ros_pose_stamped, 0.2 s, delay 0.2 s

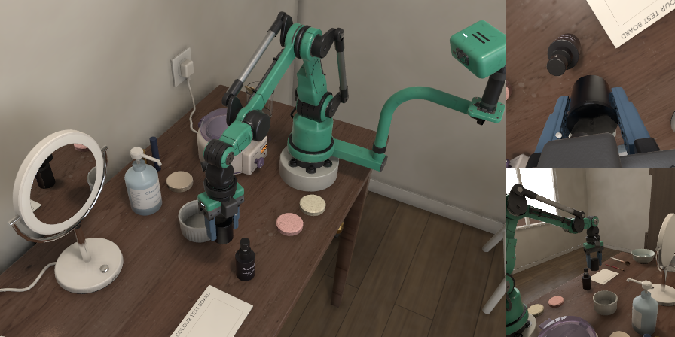R 362 -23 128, 0 0 -100, 91 -42 0, 39. Camera 898 338 831, -66 -37 -65, -49 87 0
pose: {position: {x: 0.3620, y: -0.0226, z: 0.1282}, orientation: {x: 0.843, y: 0.538, z: -0.001, w: 0.002}}
gripper: {position: 0.0389}

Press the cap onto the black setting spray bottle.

pose: {position: {x: 0.3499, y: 0.0142, z: 0.1471}, orientation: {x: 0.843, y: 0.538, z: 0.000, w: 0.001}}
gripper: {position: 0.0290}
